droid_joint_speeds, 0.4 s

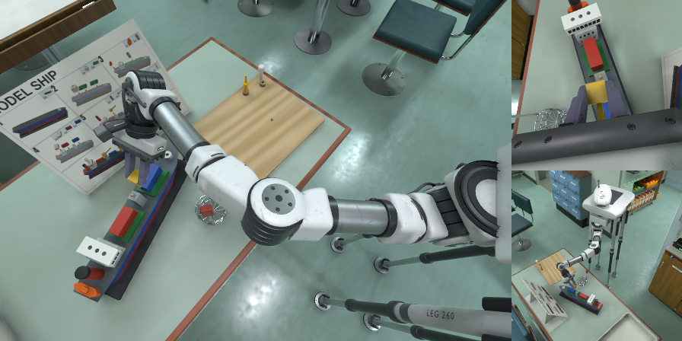R joints -30 102 99 61 111 103 -110, 906 143 1039, 5 62 -78, 100 -9 0, 27. Torso joints 673. Base. Camera 556 268 1625, 13 -40 -91, -92 -38 3

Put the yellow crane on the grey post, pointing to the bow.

[0.10, -0.08, 0.07, -0.40, 0.03, -0.03, 0.04, 0.85, 0.000, 0.000, 0.000, 0.000]
